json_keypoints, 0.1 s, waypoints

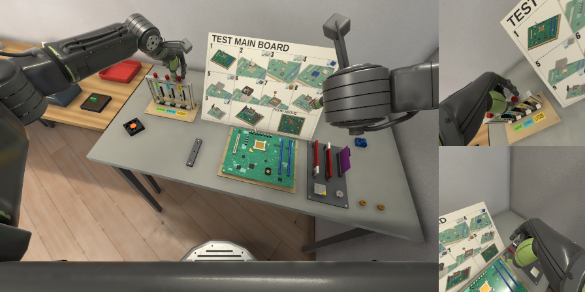R 420 -246 273, 56 9 -83, 23 -97 5, 19, tips 15 23 125, 15 70 125, 6 44 74, -10 40 66, -21 39 60. L 674 144 153, 0 0 -100, -97 25 0, 0, tips 4 -39 124, 26 -57 125, 7 -45 70, -10 -42 61, -22 -41 56. Base. Head 0 56. Camera 95 -1 584, 56 0 -83, 0 -100 0
{"right": {"points": [353.5, -256.6, 371.7, 416.0, -227.1, 271.6, 425.0, -264.6, 273.7], "thumb": [14.6, 23.3, 124.7], "index": [15.4, 70.3, 125.3], "middle": [5.9, 43.5, 74.2], "ring": [-9.6, 39.9, 66.0], "little": [-21.5, 38.8, 59.7]}, "left": {"points": [674.2, 143.6, 272.5, 664.6, 146.1, 152.5, 684.0, 141.1, 152.5], "thumb": [3.7, -38.9, 124.3], "index": [26.5, -57.4, 125.1], "middle": [7.0, -44.9, 69.7], "ring": [-9.6, -42.0, 61.4], "little": [-21.7, -41.1, 55.9]}, "base": [0.0, 0.0, 0.000], "head": [0.000, 0.979]}

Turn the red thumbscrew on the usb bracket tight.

{"right": {"points": [353.0, -256.6, 371.2, 416.0, -226.8, 271.6, 425.1, -264.4, 273.7], "thumb": [15.0, 22.9, 124.8], "index": [14.4, 69.8, 125.3], "middle": [5.7, 43.8, 73.4], "ring": [-9.7, 39.8, 66.0], "little": [-21.2, 38.6, 58.2]}, "left": {"points": [674.1, 143.0, 272.5, 662.7, 146.9, 152.5, 685.8, 140.8, 152.4], "thumb": [7.7, -32.9, 124.3], "index": [22.5, -62.4, 125.1], "middle": [6.9, -45.0, 67.9], "little": [-21.2, -41.1, 55.1]}, "head": [-0.003, 0.976]}
